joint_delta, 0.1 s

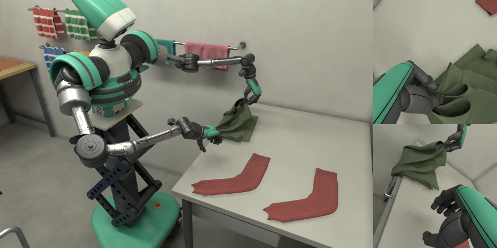R joints 52 34 -62 97 80 -47 -32, 470 35 292, 7 25 -97, 23 94 26, 45, tips 15 17 124, 21 77 125, 4 77 125, -13 77 122, -28 79 109. L joints 49 54 -30 79 59 -91 8, 516 412 334, -42 0 -91, -91 0 42, 0, tips 16 -40 125, 23 -54 127, 1 -51 125, -13 -47 122, -28 -49 109. Torso joints 292. Base. Camera 876 -881 976, -42 76 -50, 88 47 -4

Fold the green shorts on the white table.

R500500500500501500500501t500500500i500500500m500500500r500500500l500500500 L552448467405471489465500t506454471i495532484m503512493r500500500l500499500 B500500500
